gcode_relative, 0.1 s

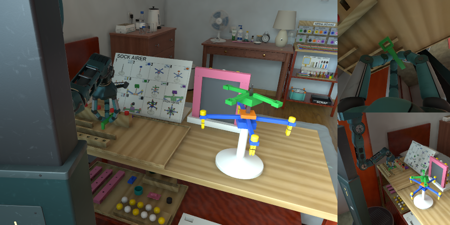R 373 -38 888, 0 0 -100, -99 -16 0, 10, tips 0 -12 150, 16 9 152, -9 5 149. Base. Camera -529 -294 1340, 91 1 -42, 3 -100 3

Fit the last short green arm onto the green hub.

G91 G1 X-3.0 Y-18.5 Z13.5 A-0.2 B0.0 C-1.1 S0.0
